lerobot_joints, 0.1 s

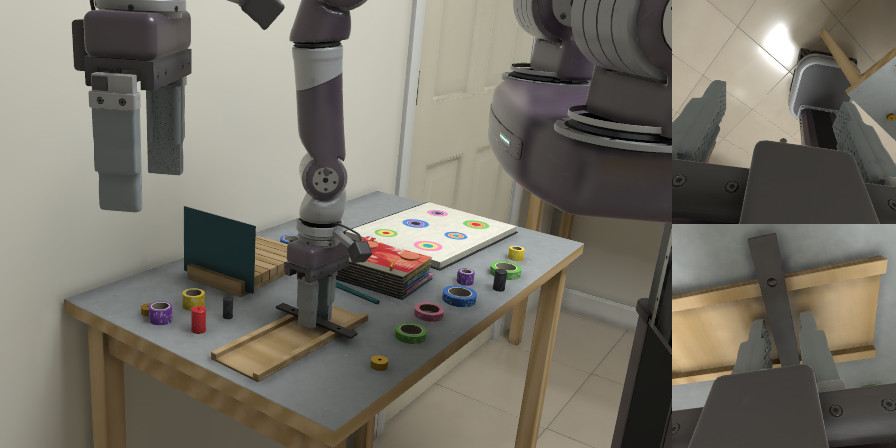R joints -9 66 28 91 -3 -5 45, 368 -140 23, 0 0 -100, -54 -84 0, 28. L joints 20 37 -5 101 0 47 -20, 466 339 361, 0 0 -100, 0 -100 0, 94. Torso joints 879. Base. Camera 284 873 515, 6 -95 -32, -99 -8 6
{"right_j1.pos": -8.8, "right_j2.pos": 66.4, "right_j3.pos": 28.0, "right_j4.pos": 91.1, "right_j5.pos": -3.2, "right_j6.pos": -5.4, "right_j7.pos": 44.7, "right_grip.pos": 29, "left_j1.pos": 20.4, "left_j2.pos": 37.2, "left_j3.pos": -5.1, "left_j4.pos": 101.2, "left_j5.pos": 0.1, "left_j6.pos": 46.8, "left_j7.pos": -20.4, "left_grip.pos": 100, "t1.pos": 879.4, "forward.pos": 0.0, "left.pos": 0.0, "turn_left.pos": 0.0}

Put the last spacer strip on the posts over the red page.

{"right_j1.pos": -9.0, "right_j2.pos": 66.4, "right_j3.pos": 28.0, "right_j4.pos": 91.1, "right_j5.pos": -3.1, "right_j6.pos": -5.3, "right_j7.pos": 45.2, "right_grip.pos": 0, "left_j1.pos": 20.4, "left_j2.pos": 37.2, "left_j3.pos": -5.1, "left_j4.pos": 101.2, "left_j5.pos": 0.1, "left_j6.pos": 46.8, "left_j7.pos": -20.5, "left_grip.pos": 100, "t1.pos": 879.4, "forward.pos": 0.0, "left.pos": 0.0, "turn_left.pos": 0.0}
